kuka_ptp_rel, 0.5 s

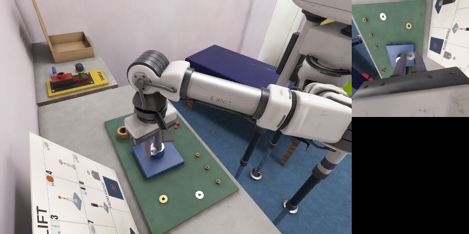R joints -34 111 87 84 69 94 33, 785 -108 192, 0 -1 -100, 100 8 0, 23. Torso joints 581. Base. Camera 939 193 606, -44 -60 -67, -83 56 4

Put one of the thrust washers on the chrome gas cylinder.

PTP_REL {A1 4.14, A2 4.69, A3 -6.66, A4 -4.35, A5 -3.55, A6 8.18, A7 -3.55}
GRIP(0.1)
SET_torso({t1 1.0})
